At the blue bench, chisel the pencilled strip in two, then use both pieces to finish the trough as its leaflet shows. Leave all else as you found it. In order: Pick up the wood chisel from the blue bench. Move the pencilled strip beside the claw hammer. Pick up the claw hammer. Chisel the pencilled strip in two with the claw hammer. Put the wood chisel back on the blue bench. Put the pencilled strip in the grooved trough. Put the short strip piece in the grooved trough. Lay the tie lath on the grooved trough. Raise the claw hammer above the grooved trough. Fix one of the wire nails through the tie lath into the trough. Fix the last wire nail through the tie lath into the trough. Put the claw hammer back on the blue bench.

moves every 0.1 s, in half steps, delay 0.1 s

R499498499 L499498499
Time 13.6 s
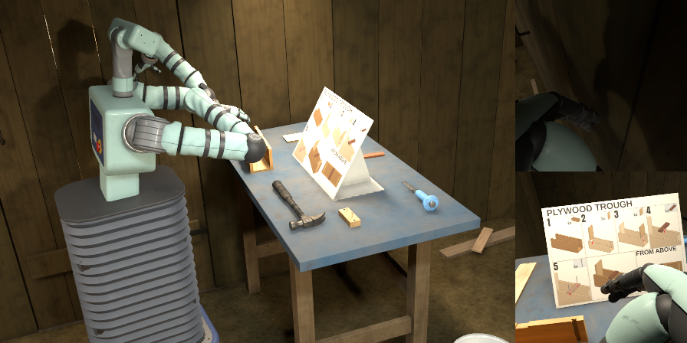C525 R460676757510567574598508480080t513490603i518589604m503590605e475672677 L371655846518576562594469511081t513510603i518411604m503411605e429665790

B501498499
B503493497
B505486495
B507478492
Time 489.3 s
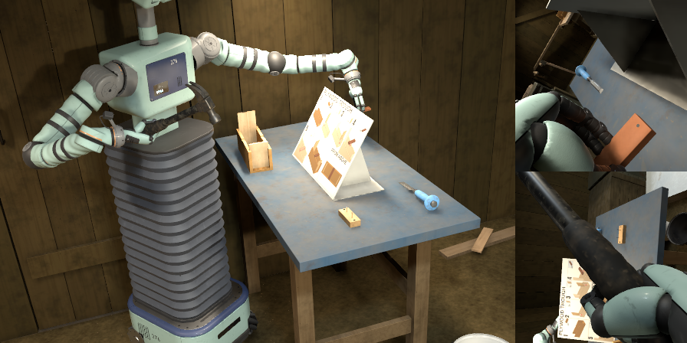C525 R409642669557468576571565474000t533556580i518529562m498529560e308666682 L579696811515599495485507599020t512478604i518446605m503446605e499651841

B504490515
B509480530
B514471544
L495490489503500500500 B518464555
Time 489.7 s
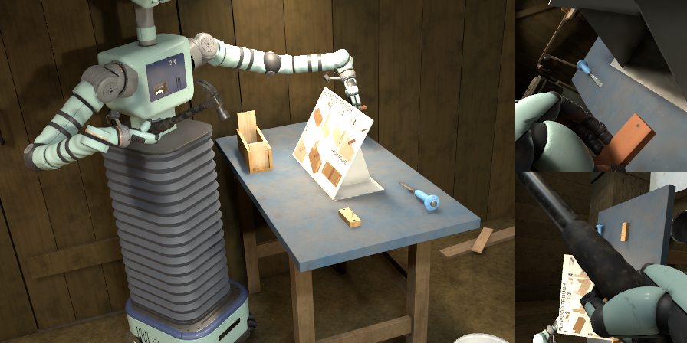C525 R414641666552469580573565478000t533556580i518529562m498529560e311666673 L574696818515599495478508597020t512478604i518446605m503446605e495651841

B521458564
B523455569
B523455569
B522457566
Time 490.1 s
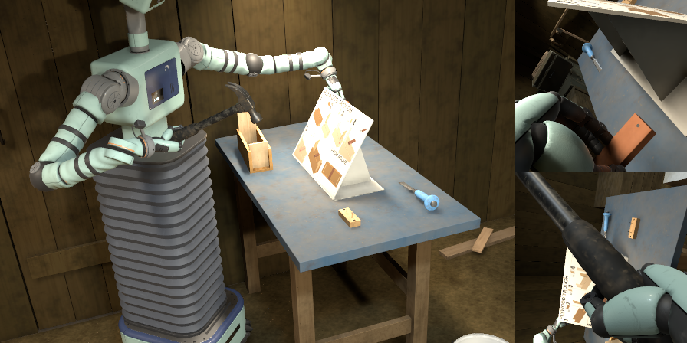C525 R431642650535468588576564493000t533556580i518529562m498529560e328666641 L558695831516599500460506591020t512478604i518446605m503446605e477651841

B519461560
B515469549
B511477535
B507487520
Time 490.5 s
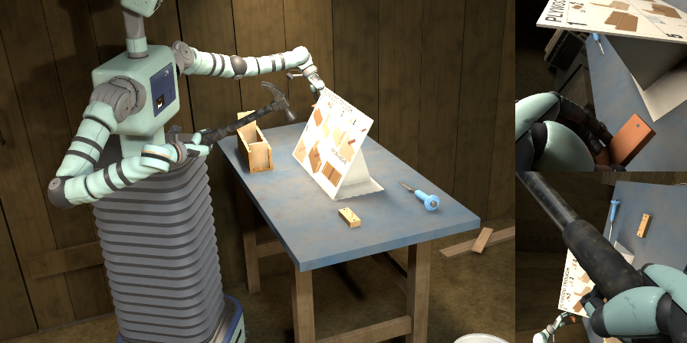C525 R448642641520468593576565506000t533556580i518529562m498529560e350666614 L543695841515599503445506583020t512478604i518446605m503446605e460651837

B500494507
Lt500483495 B491491502
B481482502
B472473505
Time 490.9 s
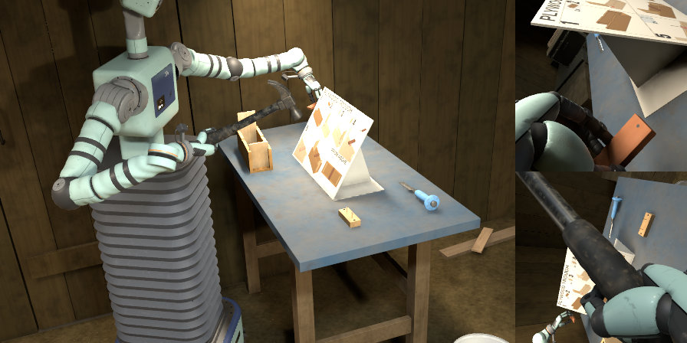C525 R449641641518469593575565508000t533556580i518529562m498529560e353666607 L539697843515599502443507582020t511478604i518446605m503446605e454651835

B464466506
B460461507
B458459508
B460461508
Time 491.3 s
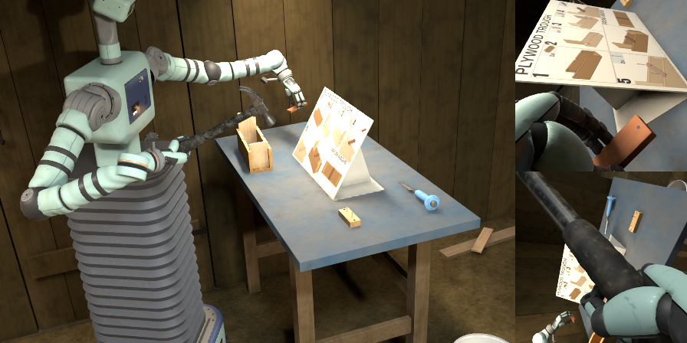C525 R429641629516468593576564510000t533556580i518529562m498529560e337666596 L516694833515599503441507581020t511478604i518446605m503446605e434651826

B465466507
B471473506
B480481504
B491491501
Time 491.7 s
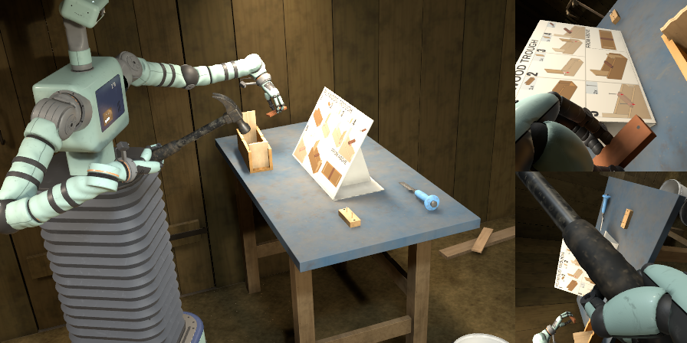C525 R414641619514468594576564511000t533556580i518529562m498529560e322666584 L496694825515599504439507579020t511478604i518446605m503446605e415650815

hold
hold
hold
Lt503483495m500508497
